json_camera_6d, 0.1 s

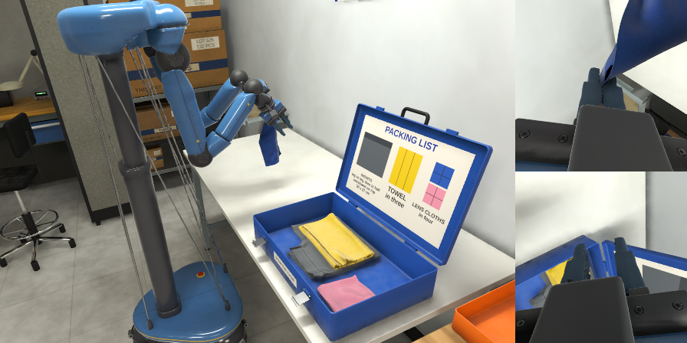R 115 -174 1454, 58 61 53, 72 -69 1, 32. L 54 -323 1615, 58 25 78, -73 59 36, 6. Base. Camera 850, -7 -90 -43
{"right": {"position": [0.115, -0.174, 1.454], "rotation": [-0.378, -0.375, 0.847, 0.720, -0.694, 0.014], "gripper": 0.032}, "left": {"position": [0.054, -0.323, 1.615], "rotation": [0.367, 0.773, -0.518, -0.728, 0.585, 0.357], "gripper": 0.006}, "base": [0.000, 0.000, 0.000]}

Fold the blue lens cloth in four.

{"right": {"position": [0.115, -0.173, 1.453], "rotation": [-0.378, -0.376, 0.846, 0.720, -0.694, 0.013], "gripper": 0.032}, "left": {"position": [0.055, -0.322, 1.614], "rotation": [0.368, 0.773, -0.516, -0.728, 0.585, 0.358], "gripper": 0.005}, "base": [0.000, 0.000, 0.000]}
